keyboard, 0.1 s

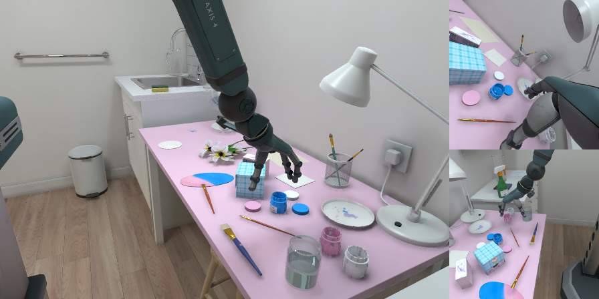R 122 326 636, 1 100 0, 89 -1 46, 96, tips 15 -12 123, 21 106 124, 4 106 125. Camera 470, 0 36 93, 100 -1 0

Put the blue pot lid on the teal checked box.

> f1 s1
